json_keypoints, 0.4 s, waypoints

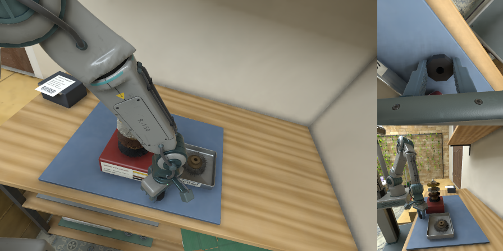R 318 -356 26, 0 0 -100, -72 69 1, 34. Camera 51 -317 605, 70 -16 -70, -1 -98 22
{"arm": {"points": [318.1, -356.6, 145.7, 337.2, -374.9, 25.5, 298.0, -337.4, 25.8]}}

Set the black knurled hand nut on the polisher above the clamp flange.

{"arm": {"points": [318.6, -356.4, 191.1, 326.4, -362.6, 71.0, 309.6, -349.3, 71.1]}}
